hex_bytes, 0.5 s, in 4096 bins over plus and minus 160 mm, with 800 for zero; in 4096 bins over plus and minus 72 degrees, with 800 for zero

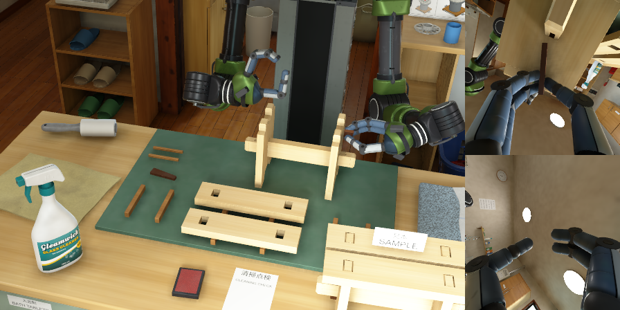R 136 703 1384, 76 -65 -7, -59 -73 36, 26, tips 0 -22 130, 12 20 130, -12 21 130. L 315 875 1330, -91 18 36, -30 31 -90, 2, tips 0 9 145, 12 -10 146, -12 -9 146. Base. Camera 1058, 1 58 82, 100 -2 0

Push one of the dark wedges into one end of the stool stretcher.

800800800800800800CB180080080080080080080080080086A83584480681381FFF88008008008008027F380080E7F2800800800
